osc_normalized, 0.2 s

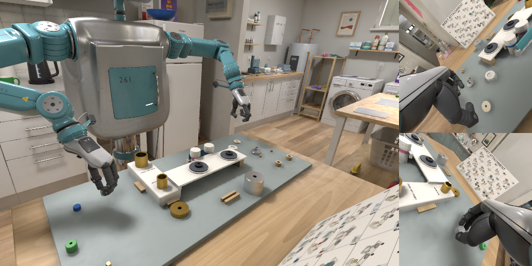R 412 -271 80, 3 1 -100, 96 27 4, 15, tips 16 31 125, 24 61 125, 7 61 125. L 397 341 122, 1 -1 -100, -96 26 -1, 26, tips 16 -19 106, 16 -75 108, 6 -44 74. Base. Camera 898 -439 436, -63 67 -39, 71 70 5

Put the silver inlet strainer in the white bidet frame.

[0.100, 0.216, 0.151, -0.001, -0.003, 0.036, 0.99, 0.000, 0.000, 0.000, 0.000, 0.000, 0.000, 0.000, 0.000, 0.000, 0.000, 0.000, 0.000, 0.000, 0.000, 0.000, 0.46, 0.000, 0.000, 0.000, 0.000, 0.000, 0.000, 0.000, 0.000, 0.000, 0.000, 0.000, 0.000]
